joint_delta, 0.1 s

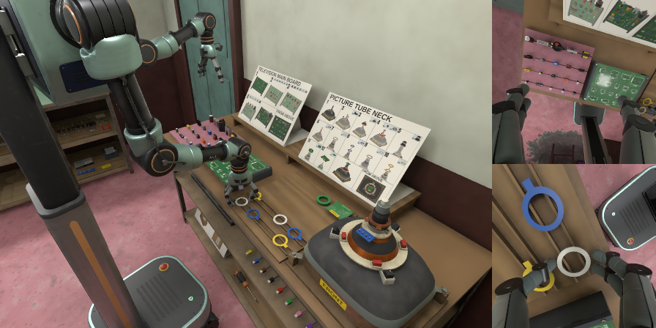R joints 2 -3 72 -3 -73 -143, 407 -210 26, 0 1 -100, -81 59 0, 54, tips 0 -36 145, 12 35 146, -12 35 146. L joints 53 0 55 0 -108 90, 656 238 360, 0 0 -100, 0 -100 0, 126, tips 0 75 145, 12 -74 147, -12 -74 147. Torso joints 849. Base. Camera -139 -849 760, 56 61 -56, 72 -69 -4

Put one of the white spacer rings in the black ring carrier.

R500500498499502501491t500505500i500495500m500495500 L501500497500501500500 B500500500
